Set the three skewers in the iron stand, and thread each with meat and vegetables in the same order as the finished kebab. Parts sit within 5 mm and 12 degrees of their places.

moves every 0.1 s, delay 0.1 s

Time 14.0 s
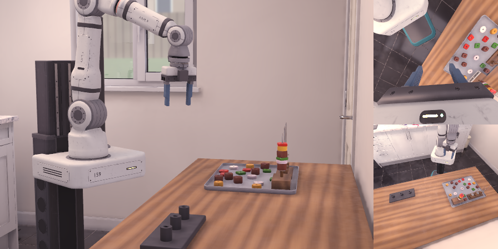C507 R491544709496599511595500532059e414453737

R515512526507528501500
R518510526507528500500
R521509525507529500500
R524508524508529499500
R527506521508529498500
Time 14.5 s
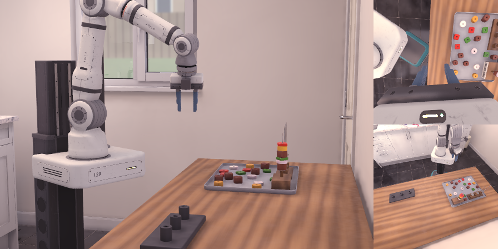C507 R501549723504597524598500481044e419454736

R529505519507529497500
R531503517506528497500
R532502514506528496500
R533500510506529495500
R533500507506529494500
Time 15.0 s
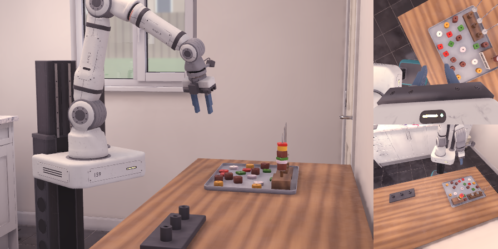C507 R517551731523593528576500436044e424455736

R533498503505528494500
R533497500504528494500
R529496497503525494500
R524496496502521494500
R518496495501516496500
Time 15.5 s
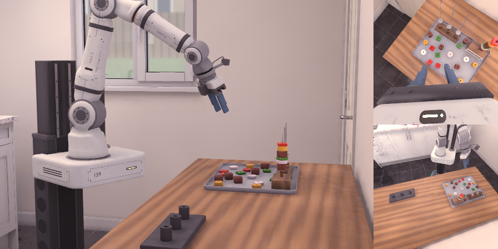C507 R533549731544588519540500408044e427455736

R514497495501511497500
R509498497
hold
hold
R499500500500500500500
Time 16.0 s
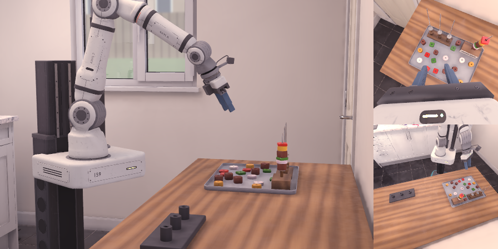C507 R537548729548587515531500405044e428456736

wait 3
R500500501
R500500502 B500500499
R500500502 B500500497
R500500502 B500500494
R500500502 B500500491
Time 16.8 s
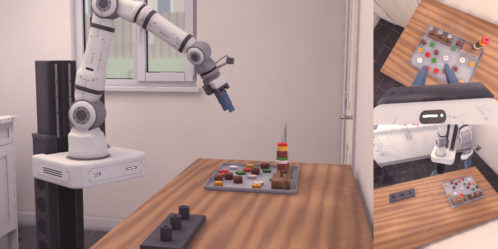C507 R536549730548587515531500405044e428456736

R500500502 B500500487
R500499503500499500500 B500500485
R501499505 B500500483
R502500507500498500500 B500500480
R502501509500498500500 B499499478
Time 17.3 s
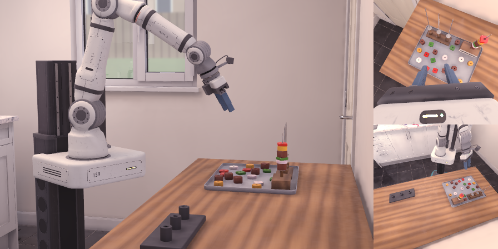C507 R536548728548587515529500404044e428456736

R501500510500498500500 B499499476
R501500512500498500500 B499499474
R501500513500497500500 B500499471
R503501514500497500500 B500499469
R503500516500496500500 B500499468
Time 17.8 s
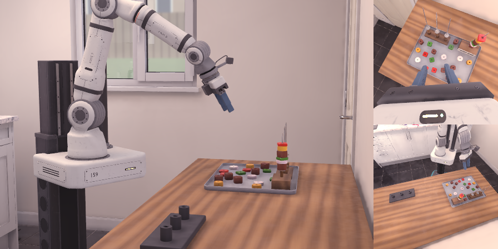C507 R536549726548587514528500404044e428456735

R503500518500496500500 B500498466
R503500519500496500500 B500498465
R503500519500496500500 B500498464
R503500521500496500500 B500498463
R503500522500496500500 B500498462
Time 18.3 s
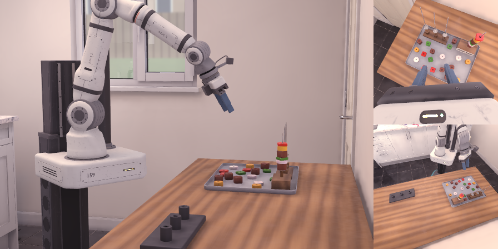C507 R536549725548587513527500404044e427456735

R504500522500495500500 B500498461
R504500522501495500500 B500497460
R504500523501495500500 B500497460
R504500523500495500500 B500497459
R504500524500495500500 B500497459
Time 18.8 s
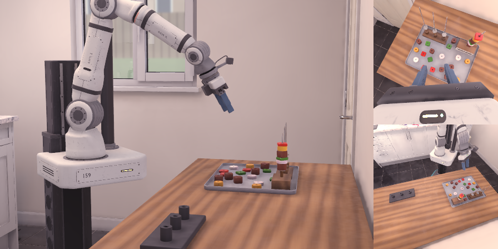C507 R536549724548587513527500404044e427456734

R504500525500495500500 B500497459
R504500524500495500500 B500497461
R504500525500495500500 B499497461
R504500524500495500500 B499496460
R504499524500495500500 B499496461
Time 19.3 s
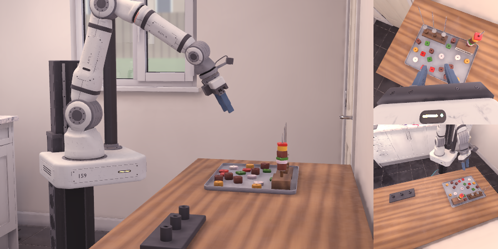C507 R536549724548587513526500404044e427456733

R504499523500495500500 B499496462
R504500523501495500500 B499496464
R504500523501495500500 B498496465
R504500522500495500500 B498496466
R503500521500496500500 B498496466
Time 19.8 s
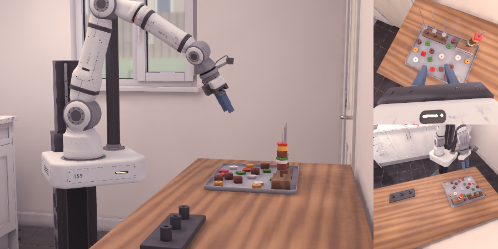C507 R536549724548587514527500404044e427456732

R503500519500496500500 B498496468
R503500518500496500500 B497496471
R503500519500496500500 B498495473
R503500517500497499500 B498495475
R503500515501497499500 B498495477
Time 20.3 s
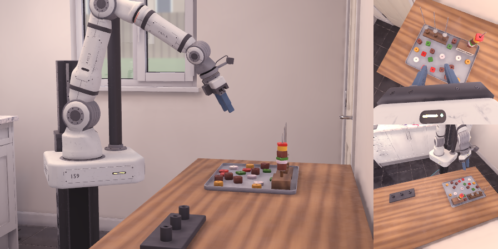C507 R536549724548587513527500404044e427456732

R502500515501497500500 B497495480
R502500514500497501500 B497495482
R502500512500497500500 B497495484
R502500510 B497495486
R501500507500499500500
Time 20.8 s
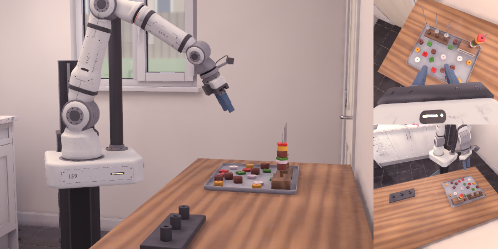C507 R536549726548587514529500404044e427457732

R501500507500499500500
R500500508500498500500 B500495493
R499500509 B502495494
R499500510 B505495498
R499500515500499500500 B507495500
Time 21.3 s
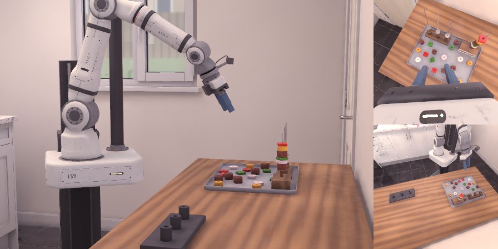C507 R536549727548587515529500404044e427456731

R498500518 B509495502
R497500518500499500500 B511495504
R497500519500499500500 B513495505
R498500517 B513496507
R498499518500499500500 B513496507
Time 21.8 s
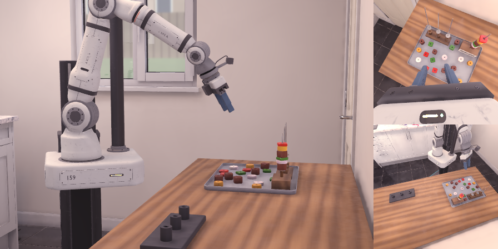C507 R536549728548587515530500404044e426456726

R497499518 B513496507
R496500516 B513496507
R497500512 B512496507
R497500511 B510496507
R498500509 B507496507
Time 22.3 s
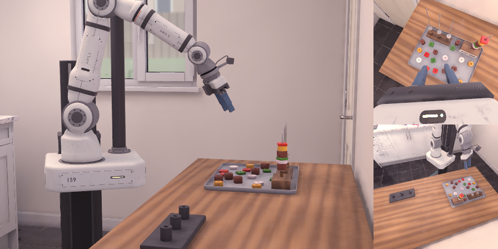C507 R537549729548587515530500405044e426456721

R498500507 B505496507
R499499504
hold
hold
R500500500
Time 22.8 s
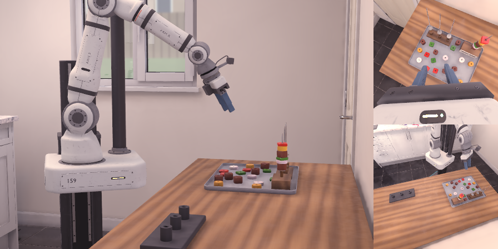C507 R536549730548587515531500405044e426455720

R501500498
R501500497
hold
hold
R504504497 B500500500
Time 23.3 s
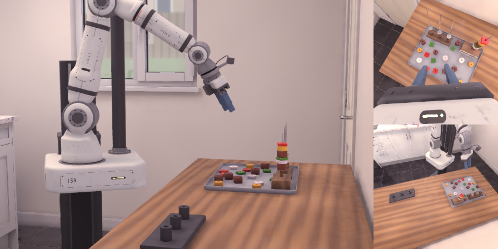C507 R537549729548587515531500405044e427456720

R510510494
R518518489500501500500
R523524486500502500500
R527530483500502500500
R531535481500502500500
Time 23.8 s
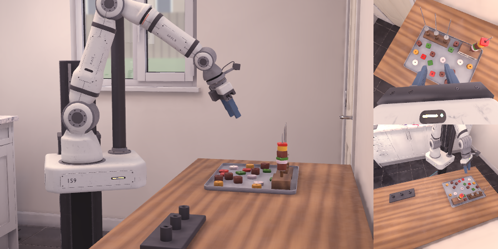C507 R544556724548587514529500404044e439459718

R532539482500502500500
R533540486500503500500
R536536492
R539532498
R538525503
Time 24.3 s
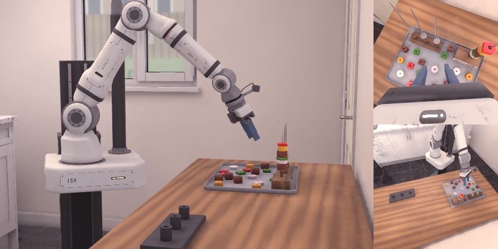C507 R562575718548587513526500403044e462471715

R533519506
R525511506
R517507505
R508503502
hold
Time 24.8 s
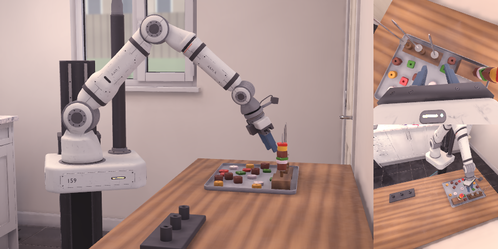C507 R576583720548587513526500403044e472479716

R500499500
hold
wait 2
R504502501500501500478
R510504503
R515507505
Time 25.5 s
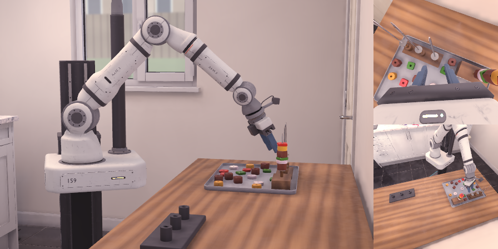C507 R577584720548587512525500403044e474481716

R518507505
R518509506
R518509506
R512510504
R506509502
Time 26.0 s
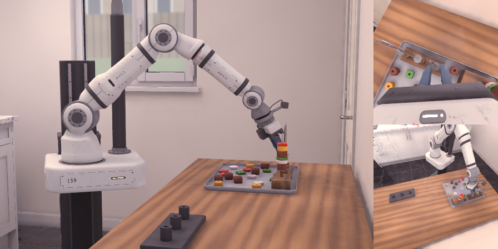C507 R586588723548587512525500403022e481488717

R502506500
hold
hold
R500499500500500500478
hold
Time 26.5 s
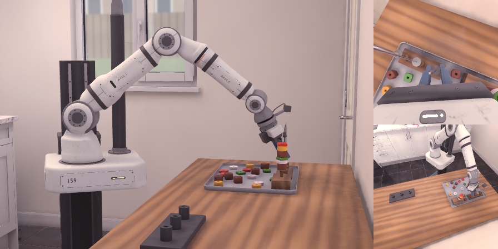C507 R587590723548587512525500403022e482489718

hold
hold
hold
hold
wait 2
R500492500
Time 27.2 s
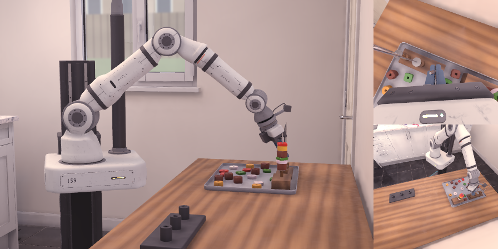C507 R587590723548587512525500403003e482489718

R500483500
R499474499
R498471497
R492466489500501500500
R484465479500502500500
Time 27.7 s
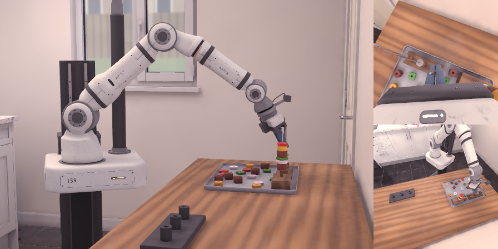C507 R586578722548587512525500403003e476483717

R474472467500504500500
R468482458500505500500
R465489454500505500500
R465490453500505500500
R465491454500505500500
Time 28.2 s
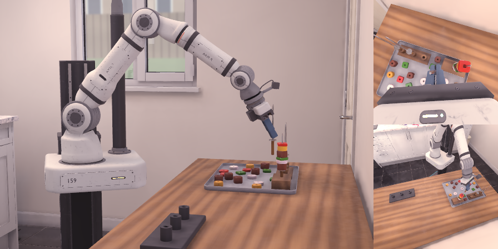C507 R570568701550586509517500401003e462472709

R465491454500505501500
R464492453500505501500
R464493453500505500500
R464495453500506500500
R464496453500506500500
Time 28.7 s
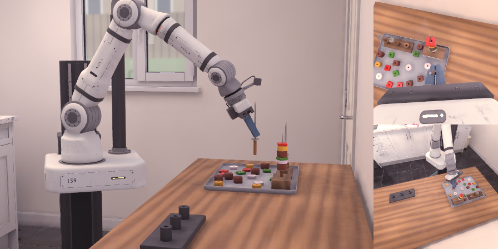C507 R552564677550586504508500400003e449465702

R464497453500505501500
R464499453499505501500
R464500453499506500500
R463502453500506500500
R464502453500505500500
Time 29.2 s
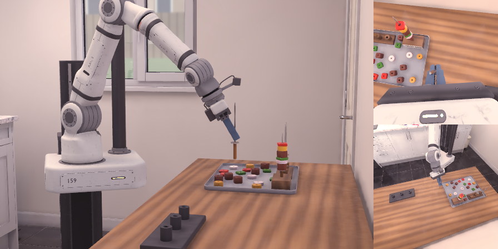C507 R533564653551586499498500400003e440462696

R464503453500505501500
R464503454500505501500
R464504453500506500500
R464505453499506500500
R464506453499505500500
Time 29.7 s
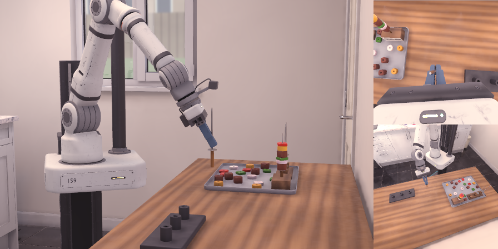C507 R515566628550586495489500401003e434463687

R464506454500505501500
R464506453500505501500
R465506453500506500500
R465507454500506500500
R468507458500505500500
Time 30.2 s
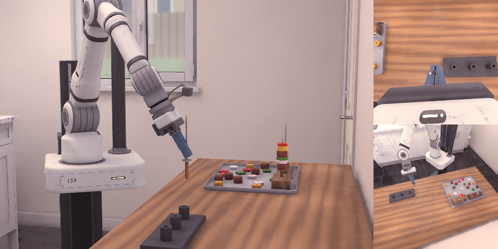C507 R497569604549587490480501402003e430467676

R472506464499504500500
R479504474499503500500
R486503483
R494502492500501500500
R498500497
